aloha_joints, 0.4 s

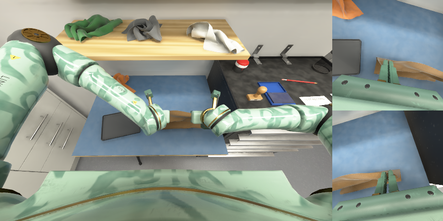R joints 64 46 -92 139 59 -112 128, 386 -153 927, 56 1 -83, 1 -100 -1, 7. L joints 98 12 -122 126 73 -98 157, 387 42 927, 55 0 -83, -1 -100 0, 2. Torso joints 360. Base. Head 0 58. Camera 127 0 1382, 53 0 -85, 0 -100 0
[1.715, 0.202, -2.128, 2.203, 1.268, -1.717, 2.738, 0.02, 1.122, 0.798, -1.604, 2.419, 1.032, -1.947, 2.239, 0.07, 0.360, 0.000, 0.000, 0.000, -0.001, 1.013]

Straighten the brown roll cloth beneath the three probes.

[1.573, 0.201, -2.096, 2.260, 1.252, -1.966, 2.881, 0.05, 1.042, 0.799, -1.666, 2.487, 0.906, -2.034, 2.334, 0.06, 0.361, 0.000, 0.000, 0.000, -0.001, 1.012]
